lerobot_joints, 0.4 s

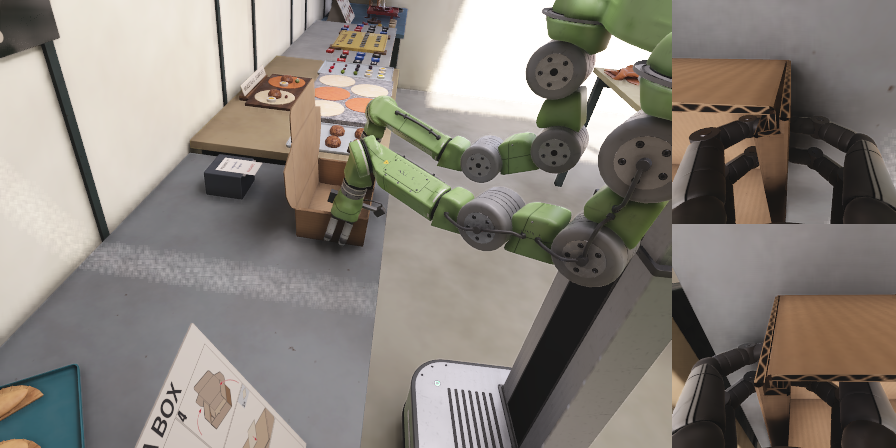R joints 30 -19 66 56 41 -111 -80, 484 -408 11, 23 -3 -97, 6 100 -2, 4, tips 17 -12 130, 18 8 130, -18 8 129, -18 -13 131. L joints -40 4 60 32 27 -102 -24, 513 -132 15, 22 -7 -97, 9 99 -5, 5, tips 19 10 127, 18 -11 126, -18 -11 127, -18 11 128. Torso joints 659. Base. Camera 471 764 697, 4 -81 -58, -99 -9 7
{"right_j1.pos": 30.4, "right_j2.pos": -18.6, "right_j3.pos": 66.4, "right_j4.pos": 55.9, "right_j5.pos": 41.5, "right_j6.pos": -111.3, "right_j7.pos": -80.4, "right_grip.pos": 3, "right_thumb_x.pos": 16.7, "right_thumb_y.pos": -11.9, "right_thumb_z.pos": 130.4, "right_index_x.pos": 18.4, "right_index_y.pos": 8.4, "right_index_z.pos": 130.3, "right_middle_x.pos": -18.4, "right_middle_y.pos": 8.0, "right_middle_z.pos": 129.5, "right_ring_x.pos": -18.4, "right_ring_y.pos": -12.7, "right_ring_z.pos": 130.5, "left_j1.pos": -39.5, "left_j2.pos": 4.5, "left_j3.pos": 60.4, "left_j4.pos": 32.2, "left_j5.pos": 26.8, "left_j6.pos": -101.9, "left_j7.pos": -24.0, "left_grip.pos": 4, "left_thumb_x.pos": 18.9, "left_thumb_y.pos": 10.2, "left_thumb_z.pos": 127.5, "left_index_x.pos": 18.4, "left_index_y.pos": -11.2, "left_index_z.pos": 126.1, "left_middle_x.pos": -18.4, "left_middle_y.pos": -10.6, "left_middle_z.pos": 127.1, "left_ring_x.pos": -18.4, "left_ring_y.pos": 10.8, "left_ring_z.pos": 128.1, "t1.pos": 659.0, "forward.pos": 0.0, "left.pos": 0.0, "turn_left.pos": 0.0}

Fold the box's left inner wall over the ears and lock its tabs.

{"right_j1.pos": 30.1, "right_j2.pos": -18.7, "right_j3.pos": 69.0, "right_j4.pos": 55.5, "right_j5.pos": 43.0, "right_j6.pos": -114.7, "right_j7.pos": -78.3, "right_grip.pos": 7, "right_thumb_x.pos": 17.0, "right_thumb_y.pos": -14.0, "right_thumb_z.pos": 130.6, "right_index_x.pos": 18.4, "right_index_y.pos": 10.7, "right_index_z.pos": 130.5, "right_middle_x.pos": -18.4, "right_middle_y.pos": 9.9, "right_middle_z.pos": 129.7, "right_ring_x.pos": -18.4, "right_ring_y.pos": -15.5, "right_ring_z.pos": 130.8, "left_j1.pos": -40.7, "left_j2.pos": 4.4, "left_j3.pos": 60.5, "left_j4.pos": 31.6, "left_j5.pos": 25.6, "left_j6.pos": -102.8, "left_j7.pos": -21.3, "left_grip.pos": 0, "left_thumb_x.pos": 18.8, "left_thumb_y.pos": 0.3, "left_thumb_z.pos": 120.4, "left_index_x.pos": 18.4, "left_index_y.pos": 2.9, "left_index_z.pos": 119.1, "left_middle_x.pos": -18.4, "left_middle_y.pos": 7.4, "left_middle_z.pos": 116.1, "left_ring_x.pos": -18.4, "left_ring_y.pos": -10.2, "left_ring_z.pos": 112.1, "t1.pos": 658.9, "forward.pos": 0.1, "left.pos": 0.0, "turn_left.pos": 0.0}
